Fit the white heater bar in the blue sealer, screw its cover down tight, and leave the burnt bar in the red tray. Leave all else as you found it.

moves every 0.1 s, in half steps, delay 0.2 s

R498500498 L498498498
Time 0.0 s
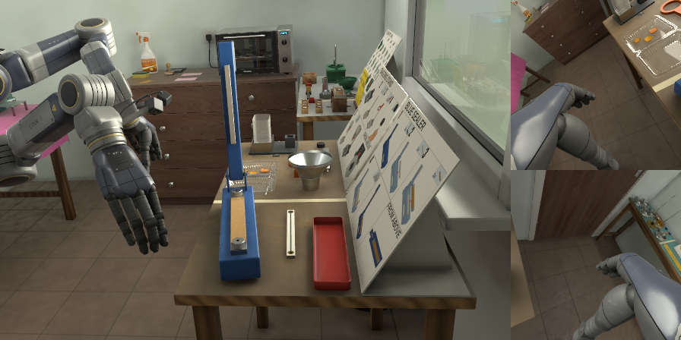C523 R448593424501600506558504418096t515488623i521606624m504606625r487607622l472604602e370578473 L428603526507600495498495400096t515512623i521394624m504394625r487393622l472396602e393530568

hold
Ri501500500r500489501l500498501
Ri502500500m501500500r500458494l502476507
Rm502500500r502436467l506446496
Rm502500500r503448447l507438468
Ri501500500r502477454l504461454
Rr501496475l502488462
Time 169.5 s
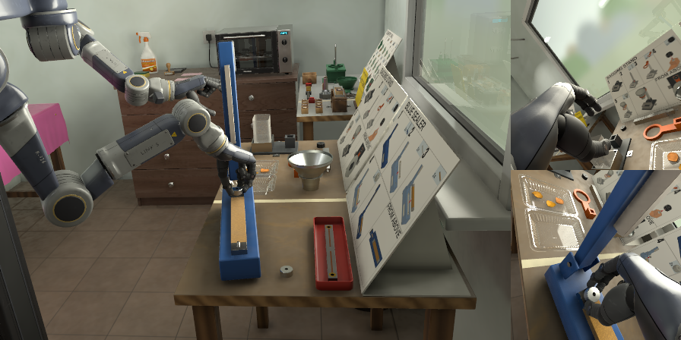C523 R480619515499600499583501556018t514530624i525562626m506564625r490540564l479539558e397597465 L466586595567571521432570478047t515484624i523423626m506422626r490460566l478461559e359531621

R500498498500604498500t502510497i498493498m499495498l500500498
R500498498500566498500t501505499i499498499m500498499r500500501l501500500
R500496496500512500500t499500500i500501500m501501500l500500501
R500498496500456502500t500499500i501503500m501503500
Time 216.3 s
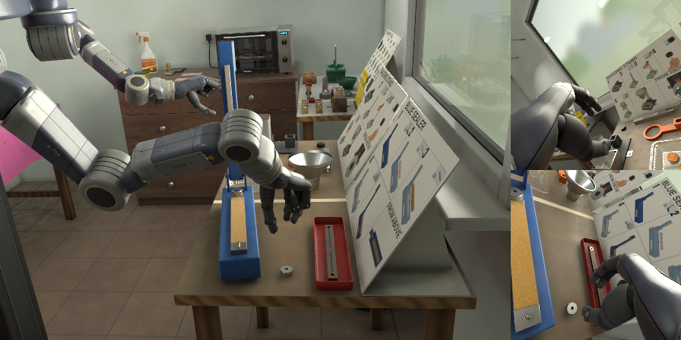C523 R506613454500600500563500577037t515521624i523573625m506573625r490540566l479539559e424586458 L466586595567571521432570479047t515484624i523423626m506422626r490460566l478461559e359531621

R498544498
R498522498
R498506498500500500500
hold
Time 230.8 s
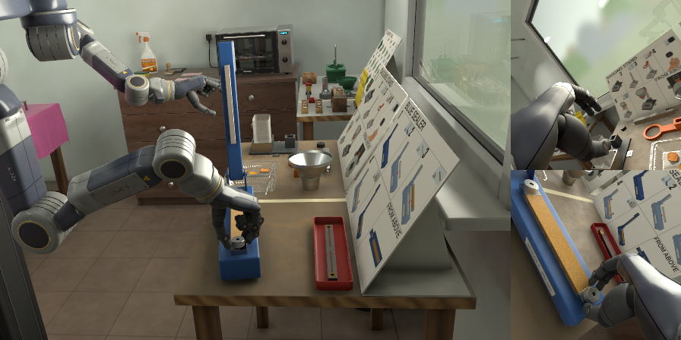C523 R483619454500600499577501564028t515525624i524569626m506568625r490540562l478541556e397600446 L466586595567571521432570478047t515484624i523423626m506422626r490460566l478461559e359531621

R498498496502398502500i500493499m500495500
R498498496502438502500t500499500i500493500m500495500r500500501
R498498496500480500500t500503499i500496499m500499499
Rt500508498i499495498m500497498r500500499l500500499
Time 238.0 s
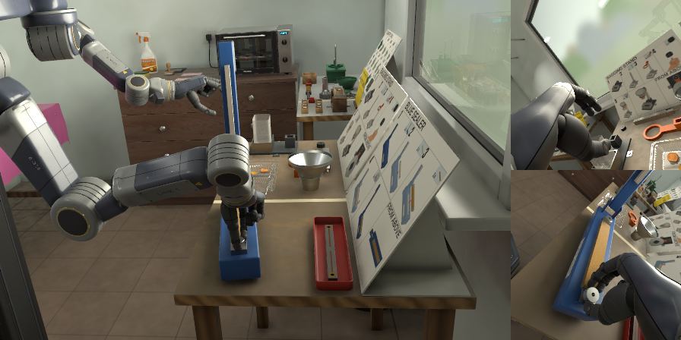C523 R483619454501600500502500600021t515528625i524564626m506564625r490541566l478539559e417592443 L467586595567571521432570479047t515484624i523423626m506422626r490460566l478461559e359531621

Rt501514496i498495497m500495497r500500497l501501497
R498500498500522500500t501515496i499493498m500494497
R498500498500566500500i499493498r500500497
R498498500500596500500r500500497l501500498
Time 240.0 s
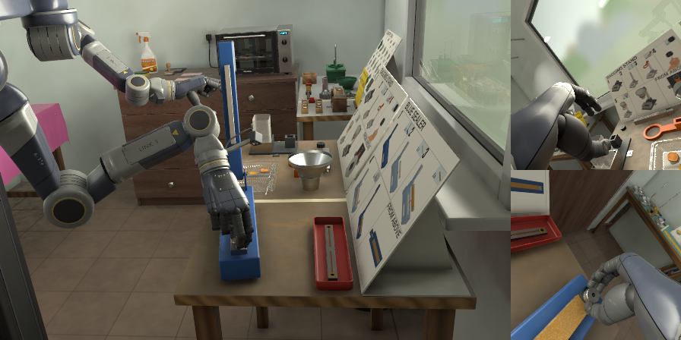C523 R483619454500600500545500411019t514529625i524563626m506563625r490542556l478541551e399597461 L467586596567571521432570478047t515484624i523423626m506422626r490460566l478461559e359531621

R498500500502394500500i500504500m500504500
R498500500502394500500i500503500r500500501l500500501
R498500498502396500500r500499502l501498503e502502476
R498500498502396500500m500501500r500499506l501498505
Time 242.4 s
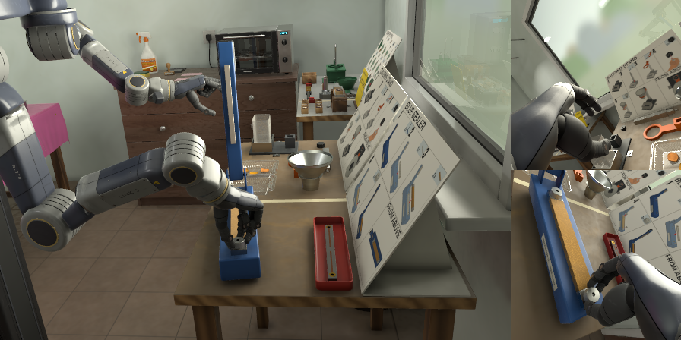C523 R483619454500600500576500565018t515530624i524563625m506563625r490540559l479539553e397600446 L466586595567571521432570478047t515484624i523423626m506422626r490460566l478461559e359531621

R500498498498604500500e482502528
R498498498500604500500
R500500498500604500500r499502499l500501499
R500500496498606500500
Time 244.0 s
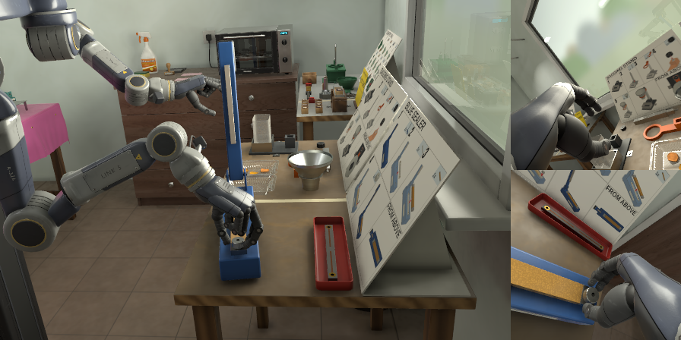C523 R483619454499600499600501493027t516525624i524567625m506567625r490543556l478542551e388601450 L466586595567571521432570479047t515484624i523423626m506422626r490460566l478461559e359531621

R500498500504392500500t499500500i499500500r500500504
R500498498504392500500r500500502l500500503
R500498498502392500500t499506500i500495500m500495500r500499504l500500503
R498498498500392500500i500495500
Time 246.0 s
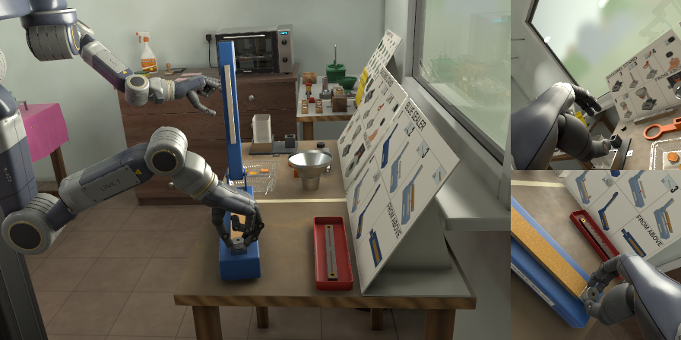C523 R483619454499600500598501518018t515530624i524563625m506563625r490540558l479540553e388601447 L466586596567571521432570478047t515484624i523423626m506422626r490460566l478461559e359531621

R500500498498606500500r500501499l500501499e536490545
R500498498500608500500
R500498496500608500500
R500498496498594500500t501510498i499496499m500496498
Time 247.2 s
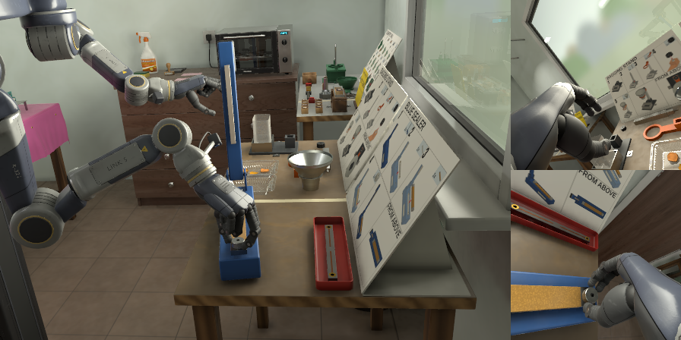C523 R483619454499600500590500456025t515526624i524566625m506566625r490542557l478541551e388601451 L466585595567571521432570479047t515484624i523423626m506422626r490460566l478461559e359531621

R498502496502394500500l500498506e543496488
R498498498502390498500i500501500r500499506l500499504
R498498498502390500500m501500500
R500498498502390500500t500502500i499498500m501498500r500500505l501500503
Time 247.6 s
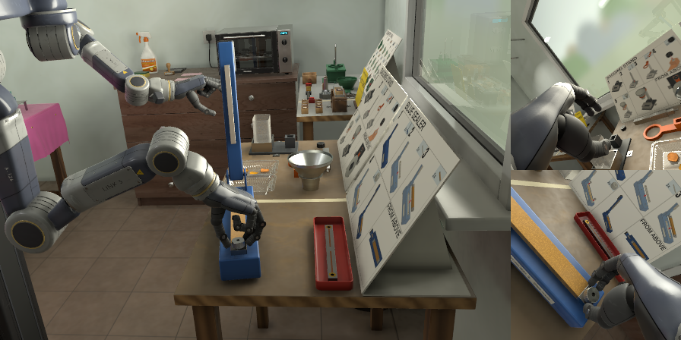C523 R483620454499600499590501543028t515525624i524567625m506568625r490541560l479539555e392601448 L466586595567571521432570478047t515484624i523423626m506422626r490460566l478461559e359531621

R500498498502390500500t500504500i499496500m500495500
R498496498502394500500i500496500m500495500
R498496496502430502500t500501500i500496500m500495500
R498498496502474502500t500498500i500496500m500495500
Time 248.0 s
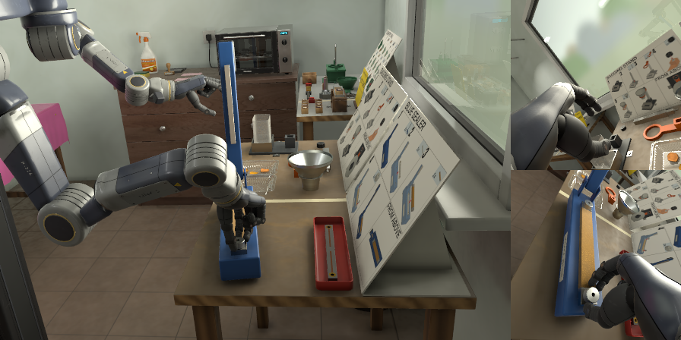C523 R483620454500600499528501596025t515526624i524566625m506566625r490540566l479539559e411596445 L467586595567571521432570479047t515484624i523423626m506422626r490460566l478461559e359531621

Rt500501500i500499500m500499500
R496498496500500500500t501506499i499498499m500497498r500500499l500500499
R498500496500504500500t501511497i499496498m500496497r500500497l500500497
R498500498500538500500t501511497i499495498m500494497l501500497
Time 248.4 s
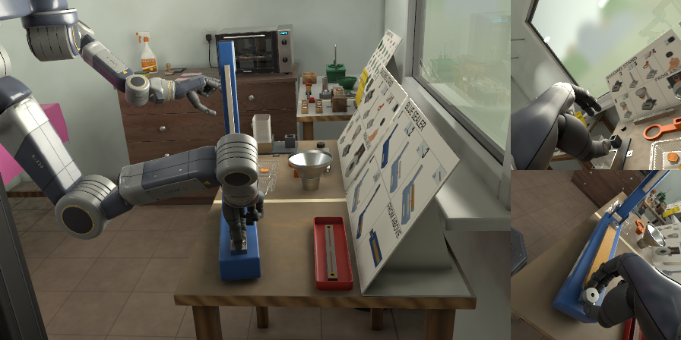C523 R483619454500600500496500600022t515526624i524563626m506562626r490540566l479539560e418592442 L467586595567571521432570478047t515484624i523423626m506422626r490460566l478461559e359531621

R498500498500582500500r500500497
R498498498500602500500t501510498r500500497l501501497
R498498498500606500500i499495499
R498500498500608500500r500500497
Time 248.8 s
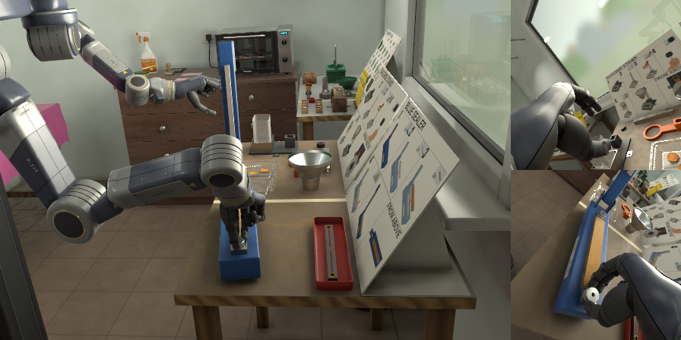C523 R483620454500600500528500596019t515529624i524563625m507563625r491540563l479539557e411595444 L467586595567571521432570479047t515484624i523423626m506422626r490460566l478461559e359531621

R498500498500608500500r499500497l500500498
R498500498498606498500e436510508
R498500498498604498500r500501497l500500498e459504518
R498498498500604500500
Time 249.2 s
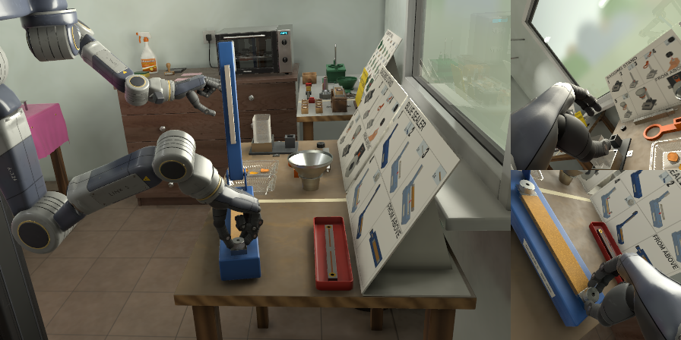C523 R483619454499600500589501545019t515529624i524563625m507563625r490540560l479540554e393601447 L466586595567571521432570478047t515484624i523423626m506422626r490460566l478461559e359531621

R500500498500604500500e508496525
R500500498498604500500i499494498r499501499l500501499
R498500498498606500500
R500500498500608500500
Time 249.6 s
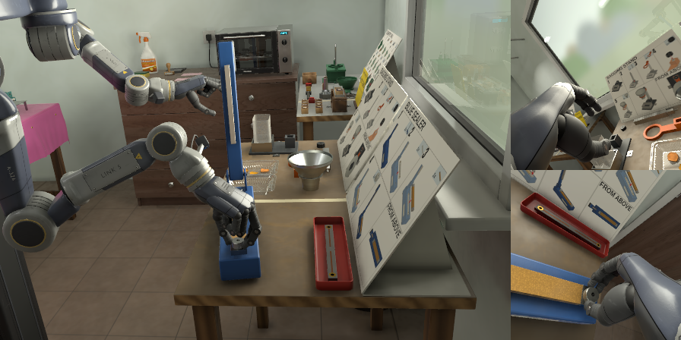C523 R483620454500600501594501467019t515529624i524563625m507563625r491541557l479540552e388601451 L466586595567571521432570478047t515484624i523423626m506422626r490460566l478461559e359531621

R500498498500608500500i499496499r500501499l500501500
R498498498498550500500t501505499i500498500m500497499
R500498498498460500500t501500500i500501500m500501500r500499500l500499500
R498498496500408500500t501498500i500502500m500502500r500499501l500499500
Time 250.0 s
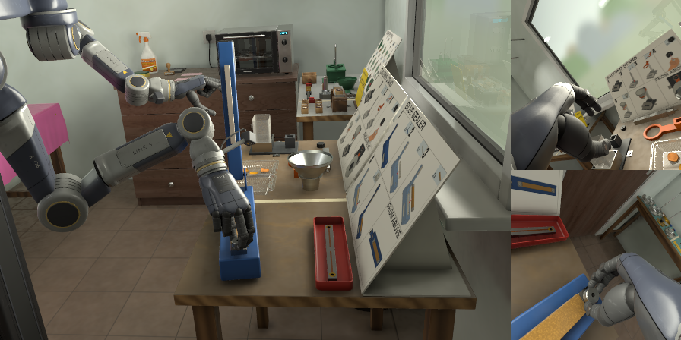C523 R483620454500600501540501408019t514529624i524563625m507562625r490542557l478541551e400596463 L466586596567571521432570478047t515484624i523423626m506422626r490460566l478461559e359531621

R498500496502394500500t500498500i500503500m500503500
R498500498502392500500t499498500i500503500m500503500
R500500500500394500500
R500498500500396500500m500502500l501500501
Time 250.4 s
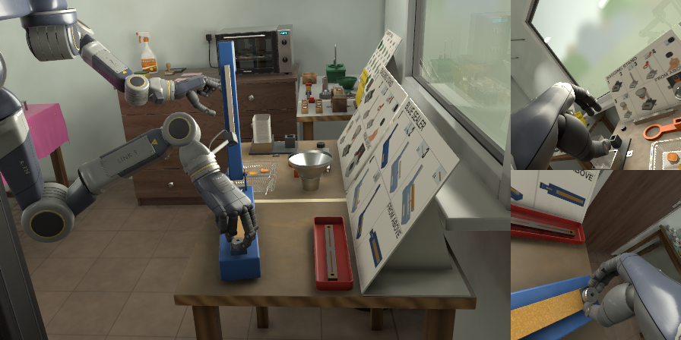C523 R483619454500600500574500432023t516527624i524565625m507564625r490541557l478540551e391600454 L466585595567571521432570479047t515484624i523423626m506422626r490460566l478461559e359531621

R500498500502396500500i500501500m500502500r500499503e510500479
R498500498504396500500r500499506l501499505
R497500494504394500500i500501500
R500498498502392498500
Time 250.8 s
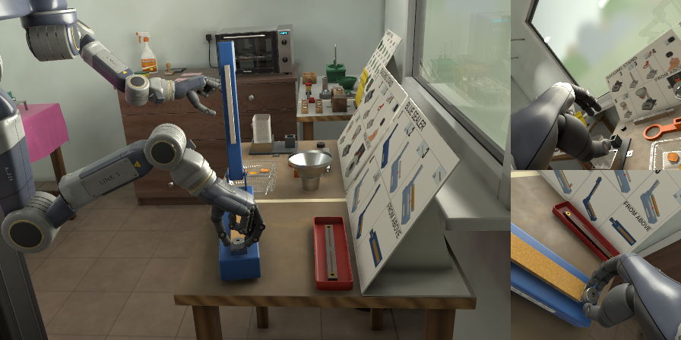C523 R483619455499600499600501507027t515525624i524567625m507567625r490541557l478540552e389601448 L466586595567571521432570478047t515484624i523423626m506422626r490460566l478461559e359531621

R500498498502392498500r500500502l500500502
R500498498502392500500t500505500i500496500m500495500r500500503l500500503
R500496498502392502500l500500503
R498496498502412502500t500505500i500496500m500495500
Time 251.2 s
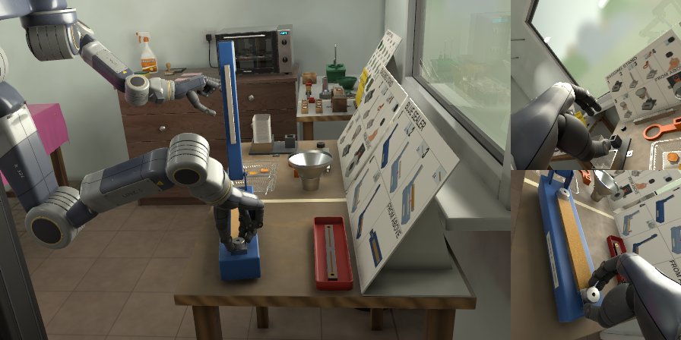C523 R483620454500600499563501578028t515525624i524568625m507568625r490540563l479539556e404598447 L466586595567571521432570479047t515484624i523423626m506422626r490460566l478461559e359531621

R498496496502456500500t500499500i500496500m500495500
Rt500503499i500499500m500499499
Rt500508498i499497499m500497498r500500498l500500499
Rt501513496i499495498m499495497r500500497l501500497
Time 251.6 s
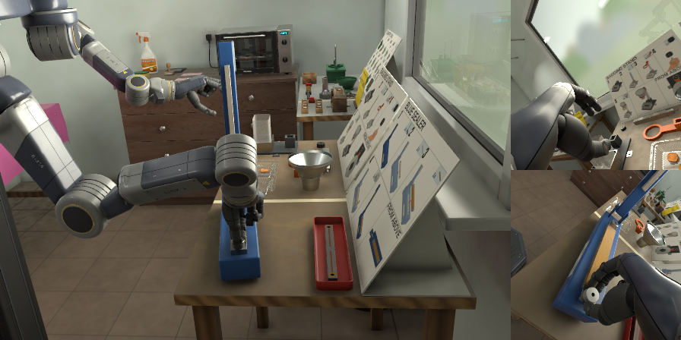C523 R483620454500600500498500600021t515528625i524564625m507564625r490540566l478539559e418592443 L467586595567571521432570479047t515484624i523423626m506422626r490460566l478461559e359531621

R498500498500522500500t501513496m499494497
R498500500500564500500t501512497i499494499m500493498r500500497
R498498500500596500500r500500497l501501498
R498498500500608500500l501500498
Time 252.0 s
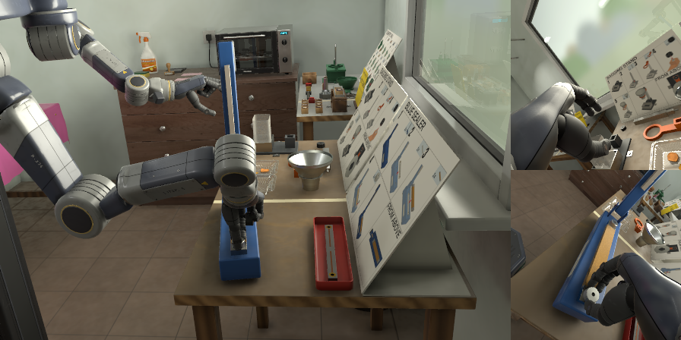C523 R483619454500600500499500600019t515530624i524564625m506564625r490540564l479539558e417592443 L466586595567571521432570478047t515484624i523423626m506422626r490460566l478461559e359531621

R498500498500608500500t502512497i499495498r500500497l500500498
R498500498500608500500l500500498
R500500498498606500500
R500500498498604498500r500501497l500501498e451508509
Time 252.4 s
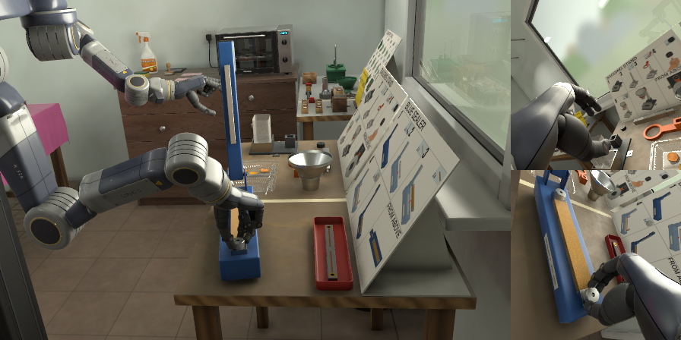C523 R483619454499600500573500568018t514530624i524563625m507563625r490540561l479540555e398599447 L466585595567571521432570478047t515484624i523423626m506422626r490460566l478461559e359531621

R500500498500604498500e472502521
R500500498500604500500
R500500498500604500500r500501499l500501499
R500500498498606500500
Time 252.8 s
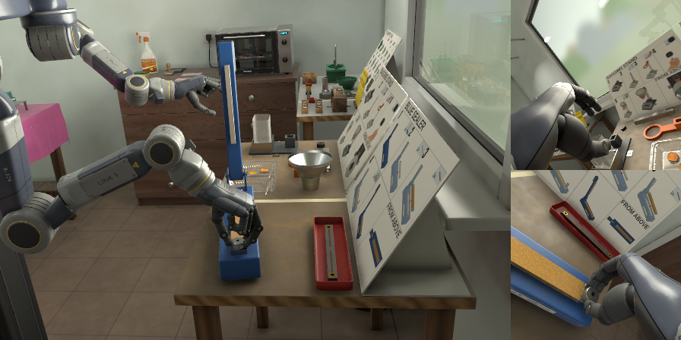C523 R483619454500600500600500494018t515530624i524563625m507563625r490541557l479540552e387601449 L466586595567571521432570478047t515484624i523423626m506422626r490460566l478461559e359531621

R500500496498608500500e556482563
R500500496500608500500r499501499l500501499
R498498498500596500500t505514496m499495498
R500498498500554502500t508514497r499501499
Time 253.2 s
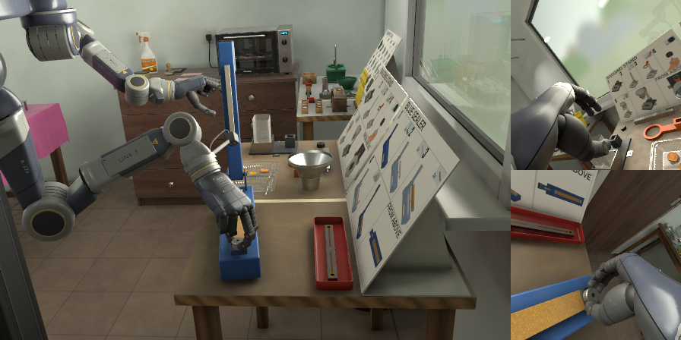C523 R483620454500600500565500424019t512529624i524563625m507563625r490541557l478541551e394599458 L466586595567571521432570478047t515484624i523423626m506422626r490460566l478461559e359531621

R500498498500516502500
Rt510513497r500501500
hold
Rt505509498i499497499m500497499
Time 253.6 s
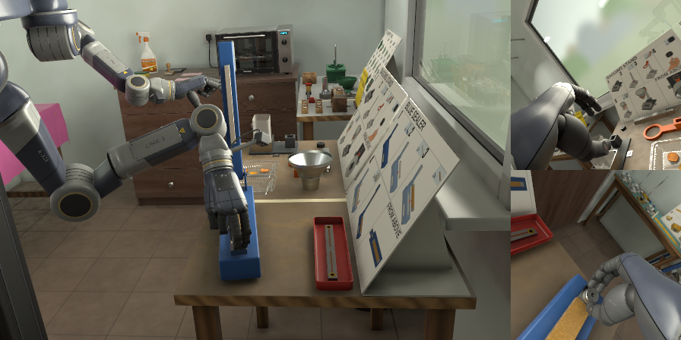C523 R483619454501600500526500403018t511530624i524563625m506563625r490542556l478542551e402595466 L467586596567571521432570478047t515484624i523423626m506422626r490460566l478461559e359531621

R500500498500496500500t500502500i500499500m500499500
R500500496500490500500t499499500i500501500m500501500r500499500
R500498496500478500500t499498500i500503500m500503500
R500500498500468500500t500497500i500504500m500504500
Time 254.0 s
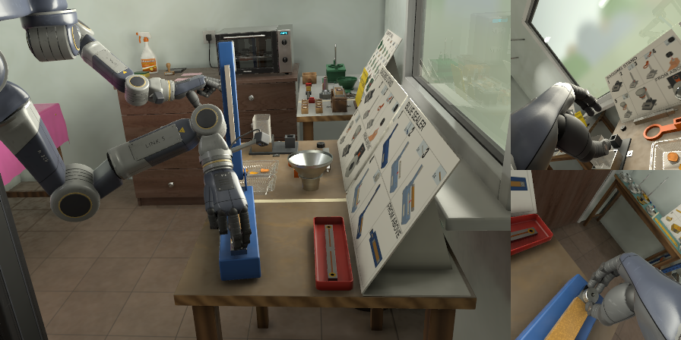C523 R483619454500600500526500404019t513529624i524563625m506563625r490543556l478542551e402595466 L466586595567571521432570478047t515484624i523423626m506422626r490460566l478461559e359531621

R498500498500464500500t500495499i500506500m500506500r500500501l500500501
R498500498500464500500t502495499m500505500r500500503l500498503
R498500498500464500500t503497500m500504500r500499504l501498505
R498498498500466500500t503506500i500497500m500495500r500498509l501497508
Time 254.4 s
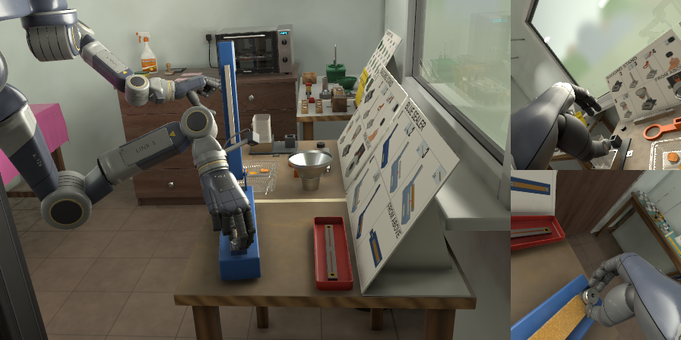C523 R483619454500600500547499412027t512525625i524567625m506567625r490542556l478542551e398597462 L466586595567571521432570479047t515484624i523423626m506422626r490460566l478461559e359531621

R498498498502474500500t502506501m500495500
R498500498502484500500m500495500
R498500498500492500500i500497501m500495500
R498500498500502500500t500499500i500497501m500495500
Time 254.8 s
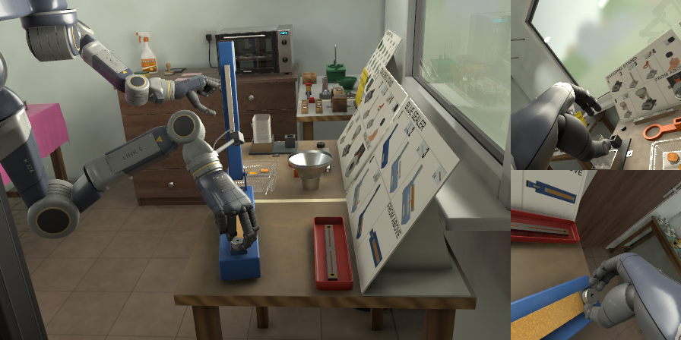C523 R483619454500600499566499425028t514525624i524568625m506568625r490540563l479539557e394599458 L466586595567571521432570478047t515484624i523423626m506422626r490460566l478461559e359531621

R498500498500518500500i500496500m500495500
R498500498500528500500i500494499m500500499
R498498500500532500500i500494499
R498500500500534500500t501508498i499497499m500496498
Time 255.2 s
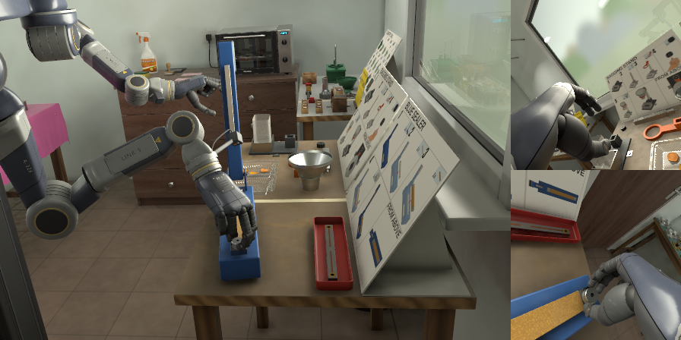C523 R483619454500600500566500425022t515526625i524564626m506562626r490540566l478539560e394599458 L466586595567571521432570479047t515484624i523423626m506422626r490460566l478461559e359531621

R498500498500534500500t501515496i499495498m500492497r500501498l501501498
R498498498500534500500t502521494i498491497m500488496r500500497
R498498498500534500500t502518495m499490496l501500497
R498498498500530500500t503515496i498493498m499491497r500500497l501500497
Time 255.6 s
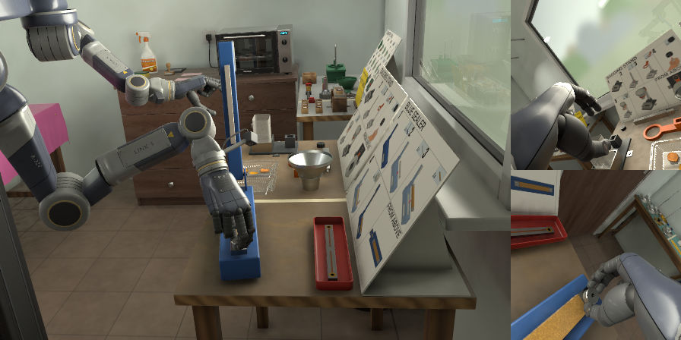C523 R483620454500600500545500410019t514528624i524562625m506562625r490540566l479539559e399597463 L467586595567571521432570478047t515484624i523423626m506422626r490460566l478461559e359531621

R498498496500516500500t505516495m499490496r500500497
Rt506518494i498492497m500488495l500500498
Rt507521494i498491497m500487495r500500497l500500498
Rl500500498
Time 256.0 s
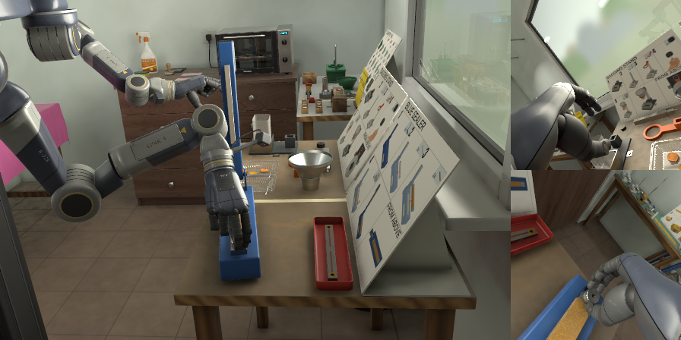C523 R483620454500600500526500403018t512529624i524561625m506562625r490540562l479540556e403595466 L467586595567571521432570478047t515484624i523423626m506422626r490460566l478461559e359531621

Rt505514496i499494498m499492497
Rt501503499i500499499m499498499r500500501l500500501
Rt500499500i500501500m500501500
Rt500498500i500503500m500503500
Rt500497500i500504500m500504500r500500501
